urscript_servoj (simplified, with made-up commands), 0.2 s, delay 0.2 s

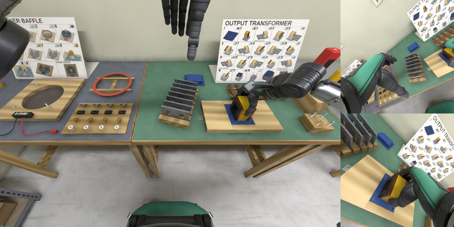R joints 41 74 -36 124 50 -68 44, 494 -293 80, 1 -4 -100, 100 2 1, 67, tips 16 4 124, 21 86 125, 4 86 125, -13 86 122, -28 82 109. L joints 109 14 -62 105 68 -115 79, 430 -39 344, 0 0 -100, -100 0 0, 96, tips 15 12 123, 21 -106 124, 4 -106 125, -13 -107 122, -28 -104 102. Torso joints 224. Base. Head 0 42. Camera 147 -1 449, 64 0 -77, 0 -100 0
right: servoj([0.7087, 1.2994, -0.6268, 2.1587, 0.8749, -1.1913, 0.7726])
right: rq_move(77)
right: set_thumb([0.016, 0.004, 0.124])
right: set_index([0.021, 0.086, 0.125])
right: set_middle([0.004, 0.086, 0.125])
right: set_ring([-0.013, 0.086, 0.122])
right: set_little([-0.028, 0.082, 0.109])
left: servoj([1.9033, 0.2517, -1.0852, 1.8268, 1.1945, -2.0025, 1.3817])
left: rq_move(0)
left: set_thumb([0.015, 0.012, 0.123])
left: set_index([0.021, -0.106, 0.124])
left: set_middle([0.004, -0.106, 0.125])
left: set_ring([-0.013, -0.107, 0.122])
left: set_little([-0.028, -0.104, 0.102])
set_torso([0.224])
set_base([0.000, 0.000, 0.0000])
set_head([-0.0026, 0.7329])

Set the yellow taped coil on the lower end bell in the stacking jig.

right: servoj([0.6786, 1.3232, -0.6216, 2.1455, 0.8983, -1.1306, 0.7760])
right: rq_move(117)
right: set_thumb([0.016, 0.036, 0.121])
right: set_index([0.021, 0.069, 0.124])
right: set_middle([0.004, 0.077, 0.124])
right: set_ring([-0.014, 0.082, 0.122])
left: servoj([1.9030, 0.2529, -1.0845, 1.8295, 1.1951, -2.0034, 1.3830])
set_base([0.000, 0.000, -0.0002])
